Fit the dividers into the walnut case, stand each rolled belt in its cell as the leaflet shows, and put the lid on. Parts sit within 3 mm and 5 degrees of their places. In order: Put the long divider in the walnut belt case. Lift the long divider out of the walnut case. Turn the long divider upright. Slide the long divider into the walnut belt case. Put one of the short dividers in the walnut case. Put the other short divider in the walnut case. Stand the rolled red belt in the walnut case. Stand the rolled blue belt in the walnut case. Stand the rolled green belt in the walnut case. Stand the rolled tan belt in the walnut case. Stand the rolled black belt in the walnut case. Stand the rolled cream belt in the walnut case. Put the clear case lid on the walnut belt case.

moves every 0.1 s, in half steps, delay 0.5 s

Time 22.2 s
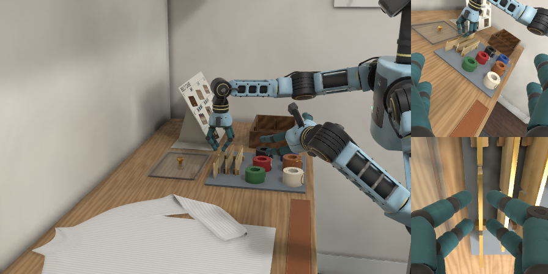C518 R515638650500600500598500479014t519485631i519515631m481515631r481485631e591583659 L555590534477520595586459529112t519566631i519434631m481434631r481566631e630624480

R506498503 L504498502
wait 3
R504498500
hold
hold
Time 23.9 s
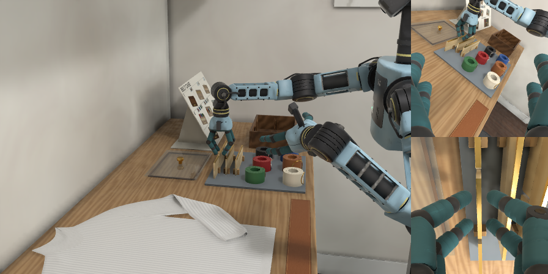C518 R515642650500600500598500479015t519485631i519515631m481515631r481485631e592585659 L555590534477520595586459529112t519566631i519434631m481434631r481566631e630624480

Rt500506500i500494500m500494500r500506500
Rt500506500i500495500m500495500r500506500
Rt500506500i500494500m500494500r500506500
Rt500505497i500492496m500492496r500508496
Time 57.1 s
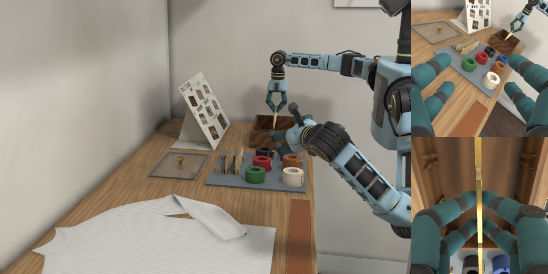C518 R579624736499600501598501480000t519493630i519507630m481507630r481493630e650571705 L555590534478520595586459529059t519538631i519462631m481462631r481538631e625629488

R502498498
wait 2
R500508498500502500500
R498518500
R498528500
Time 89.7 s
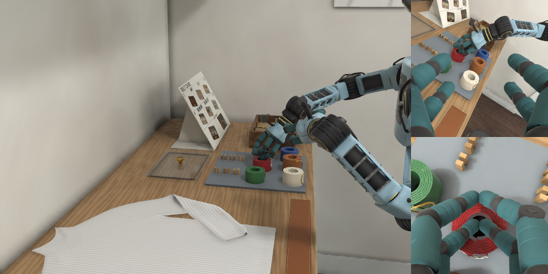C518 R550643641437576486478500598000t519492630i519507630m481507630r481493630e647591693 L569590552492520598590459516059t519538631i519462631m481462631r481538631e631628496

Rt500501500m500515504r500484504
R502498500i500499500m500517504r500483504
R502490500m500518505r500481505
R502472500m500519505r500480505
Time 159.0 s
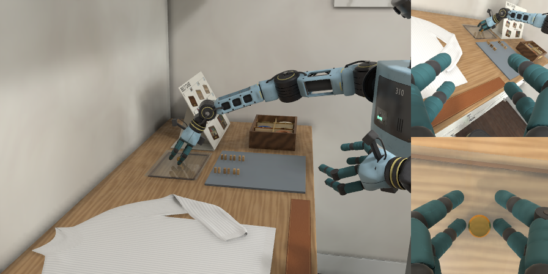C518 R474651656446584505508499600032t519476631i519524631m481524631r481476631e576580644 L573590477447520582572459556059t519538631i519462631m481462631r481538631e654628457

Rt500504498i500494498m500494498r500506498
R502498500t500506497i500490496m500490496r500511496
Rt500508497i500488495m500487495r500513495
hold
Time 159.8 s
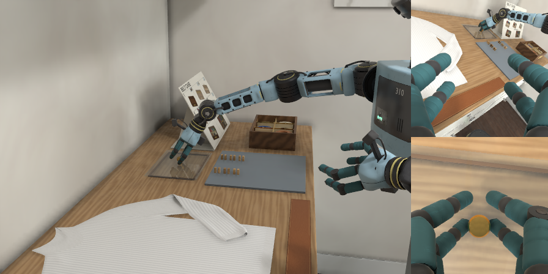C518 R473651656446584505508499600009t519487629i519512629m481517631r481482631e576580643 L573590477447520582572459556059t519538631i519462631m481462631r481538631e654628457

R504468498m500490496
R504450498i500501500
R504440498i500499500m500489496
R504440498t500501500
R504456498i500499500
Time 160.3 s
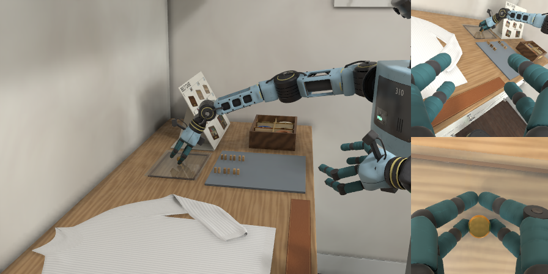C518 R473651656446584505508499600000t519491628i519507627m481517630r481483630e576580643 L573590477447520582572459556059t519538631i519462631m481462631r481538631e654628457

hold
R502486498
Rt500499500i500501500
Rm500490496r500510496
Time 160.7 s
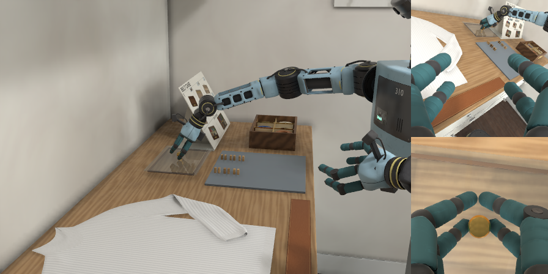C518 R473645656446584505508499600001t519490628i519507627m481517630r481483630e577577646 L573590477447520582572459556059t519538631i519462631m481462631r481538631e654628457

R504496498m500490497r500510497
R508480497r500511496
R512446497t500501500i500499500m500489496
R529416493r500512496
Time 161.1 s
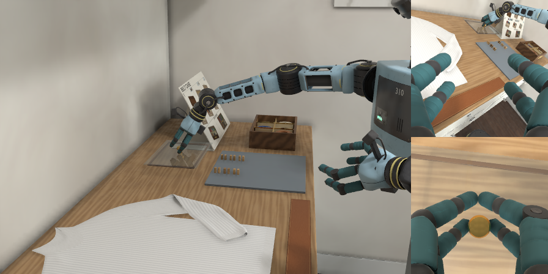C518 R473640656446584505508499600000t519491628i519506627m481517630r481483630e578574648 L573590477447520582572459556059t519538631i519462631m481462631r481538631e654628457

R557402487
R590414478e587450579
R619440473498500500500t500499500i500501500m500490496r500511496e607470584
R639468473r500510496e619490580
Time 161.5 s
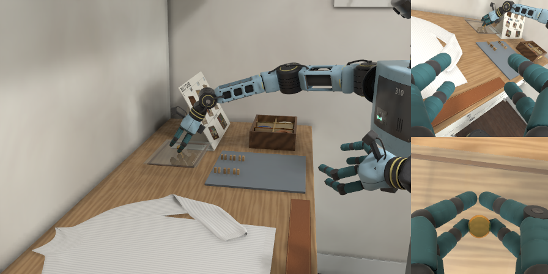C518 R474638656446584505508499600001t519490628i519507627m481517631r481483631e578574648 L573590477447520582572459556059t519538631i519462631m481462631r481538631e654628457

R649486480i500502501m500491497r500509497e626508570
R651494492i500501500m500490496r500510496
R652498508498498498500t500501500i500499500m500489496r500511496
R648498528
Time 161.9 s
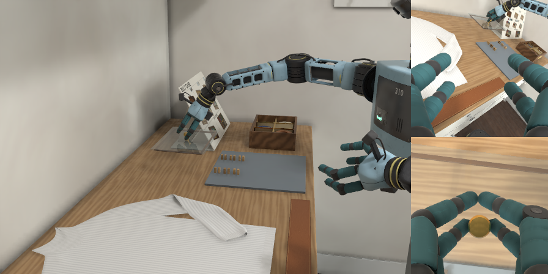C518 R483624654446584506508499600000t519491628i519506627m481517630r481483631e586566658 L573590477447520583572459556059t519538631i519462631m481462631r481538631e654628458

R642498548
R634498567e644538508
R622498586i500501500e637540495
R611498601t500499500m500490496r500510496e622538485
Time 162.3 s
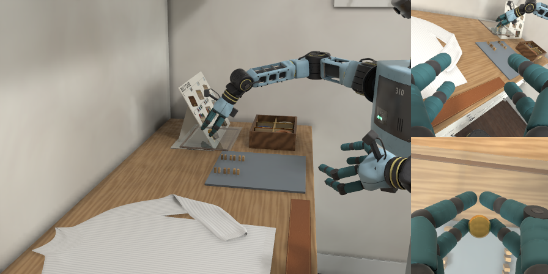C518 R506622652445584505508499600001t519490628i519508627m481517630r481483631e607566670 L573590477447520583572459556059t519538631i519462631m481462631r481538631e654628457

R600498612m500491497r500509497e602528480
R591500621e584522478
R584498627m500490496r500511496e568518478
R580498630500500500500t500501500i500499500m500489496e552516481
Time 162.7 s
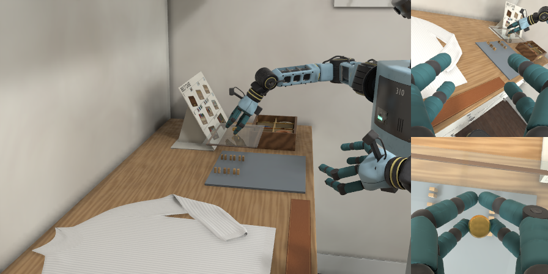C518 R529622660445584504508500600000t519491628i519507627m481517630r481483631e631572675 L573590477447520583572459556059t519538631i519462631m481462631r481538631e654628457

R576496632e540514484
R576496632e525512488
R574496630e513510493
R574498628e502504498
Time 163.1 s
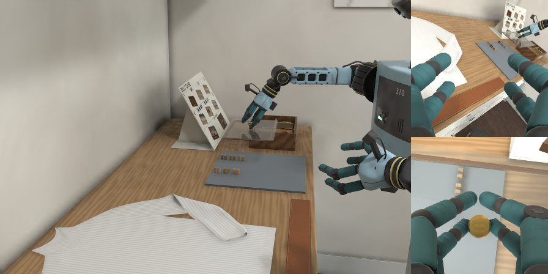C518 R542622676446584504507500600001t519490628i519507627m481517630r481483631e649577673 L573590477447520583572459556059t519538631i519462631m481462631r481538631e654628457

R571498623t500499500i500501500m500490496r500510496e490506503
R567500617m500491497r500510497
R562502610i500502501r500509497
R557508598i500501500r500510496
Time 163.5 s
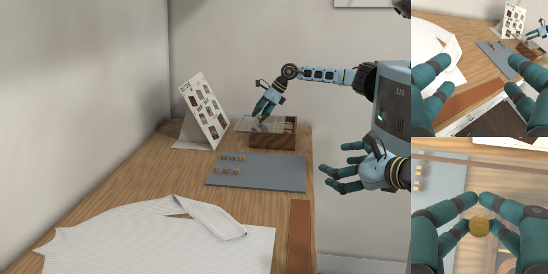C518 R556622701446584503507501600000t519491628i519507627m481517630r481483631e656580670 L573590477447520582572459556059t519538631i519462631m481462631r481538631e654628457

R548514585t500501500i500499500m500489496r500511496
R536516562502500498500
R523510536i500498499r500511496
hold
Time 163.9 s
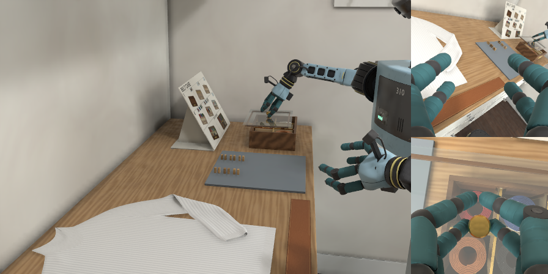C518 R567623722445584503507501600001t519490628i519507627m481517630r481483631e656581670 L573590477447520582572459556059t519538631i519462631m481462631r481538631e654628457

Rt500499500i500501500m500490496
Rm500490497r500510497
Rm500491497
Rm500490496r500511496
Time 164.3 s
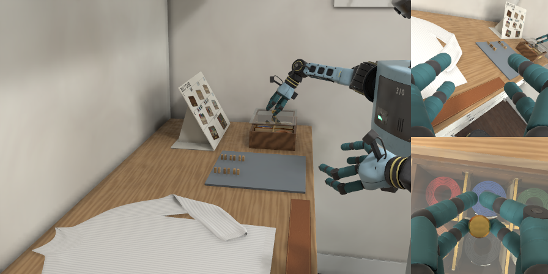C518 R574625735445584503507501600000t519491628i519507627m481517630r481483631e650580672 L573590477447520582572459556059t519538631i519462631m481462631r481538631e654628457

R502502500502500500500t500501500i500499500m500489496
R504508500504500500500
R506514501
R506520501504500498500
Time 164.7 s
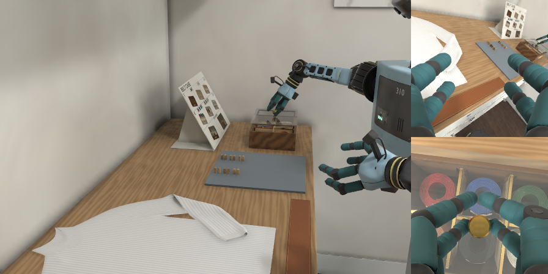C518 R575626736446584503507500600001t519490628i519507627m481517630r481483631e649580672 L573590477447520582572459556059t519538631i519462631m481462631r481538631e654628457

R504522498t500499500i500501500m500490496r500510496
R504520498m500491497
R502512496i500502501r500509497
R502506496i500501500
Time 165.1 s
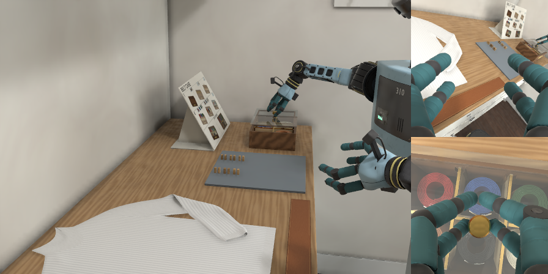C518 R575627737446584504507499600000t519491628i519507627m481517630r481483631e649580672 L573590477447520582572459556059t519538631i519462631m481462631r481538631e654628457

R501502494t500501500i500499500m500489496r500511496
R499500492
R495500493
R492500497498500500500
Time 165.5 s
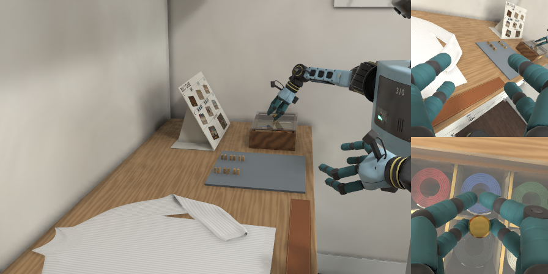C518 R576631737446584505507498600001t519490628i519507627m481517630r481483631e650581672 L573590477447520582572459556059t519538631i519462631m481462631r481538631e654628457

R494502499t500499500i500501500m500490496r500510496
R496504500498500502500
R500504500498502502500i500502501m500491497r500509497
R502502500
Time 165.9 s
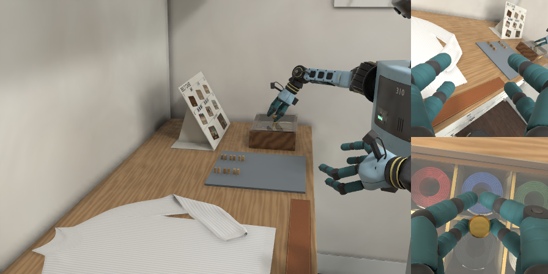C518 R575632736446584505507498600000t519491628i519507627m481517630r481483631e650581672 L573590477447520582572459556059t519538631i519462631m481462631r481538631e654628457

R502502500t500497501i500504501m500495498r500506498e496508500
Rt500491502i500510502m500502500r500499499
Rt500487503i500515503m500507501r500494501
Rt500489502m500507501r500493501
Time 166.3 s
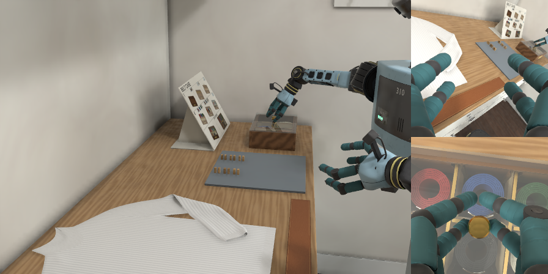C518 R574633737446584504507499600001t519490628i519507627m481516630r481483630e649581672 L573590477447520582572459556059t519538631i519462631m481462631r481538631e654628457

Rm500507501r500494501
Rm500503500
Rr500497500
Ri500501500r500497500
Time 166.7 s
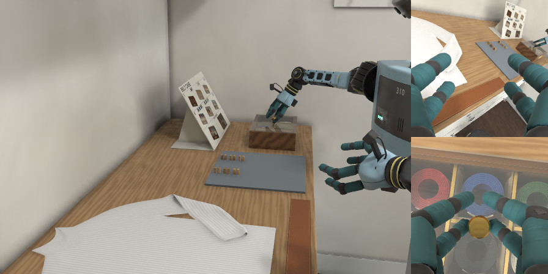C518 R574633737446584504507500600012t519485630i519513629m481518630r481482630e648582672 L573590477447520582572459556059t519538631i519462631m481462631r481538631e654628457

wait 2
Rr500499500
hold
R500498496
hold
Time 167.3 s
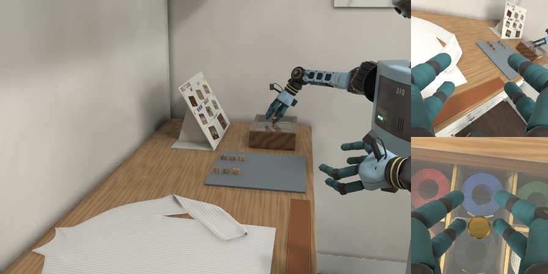C518 R574633737446584504507500600031t519476631i519524631m481524631r481475631e648582672 L573590477447520582572459556059t519538631i519462631m481462631r481538631e654628457

Rr500501500
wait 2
R500468498
R502436496
R505402486
R510386475e526478496
R520382456500498500500e541484490
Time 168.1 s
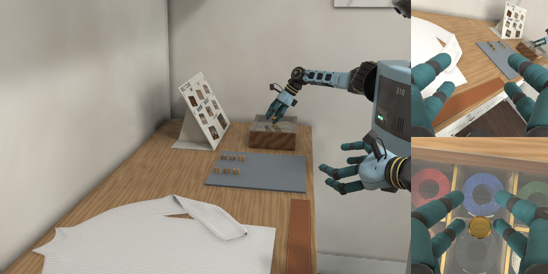C518 R574633737446584504508500600031t519476631i519524631m481524631r481475631e648582672 L573590477447520582572459556059t519538631i519462631m481462631r481538631e654628457

R528388440e550490485
R530402435e552494481
R528420438
R520446456
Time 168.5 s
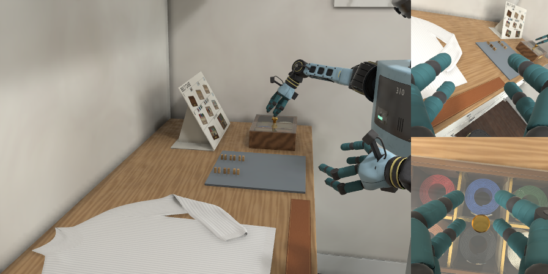C518 R575623736446584504508500600031t519476631i519524631m481524631r481475631e650580672 L573590477447520582572459556059t519538631i519462631m481462631r481538631e654628457

hold
hold
hold
hold
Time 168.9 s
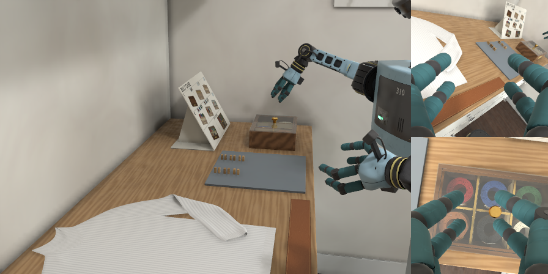C518 R579606727446584505507499600031t519476631i519524631m481524631r481476631e658578670 L573590477447520582572459556059t519538631i519462631m481462631r481538631e654628457

hold
hold
hold
hold
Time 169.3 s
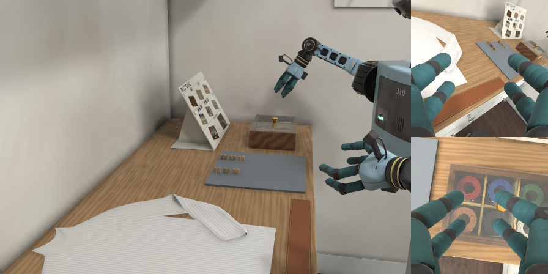C518 R581601723446584504507500600031t519476631i519524631m481524631r481476631e661577668 L573590477447520582572459556059t519538631i519462631m481462631r481538631e654628457

hold
hold
hold
hold
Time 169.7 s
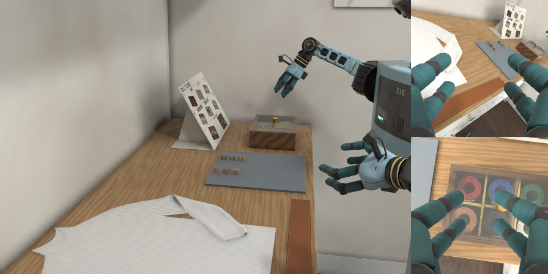C518 R581601723446584504507500600031t519476631i519524631m481524631r481476631e661577668 L573590477447520582572459556059t519538631i519462631m481462631r481538631e654628457

hold
hold
hold
hold
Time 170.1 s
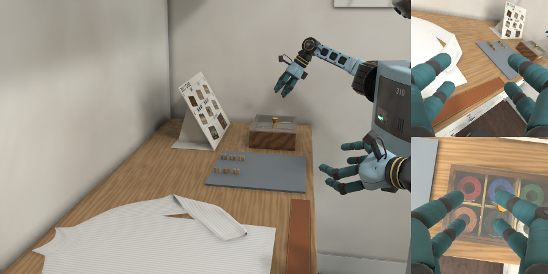C518 R581601723446584504507500600031t519476631i519524631m481524631r481476631e661577668 L573590477447520582572459556059t519538631i519462631m481462631r481538631e654628457

done
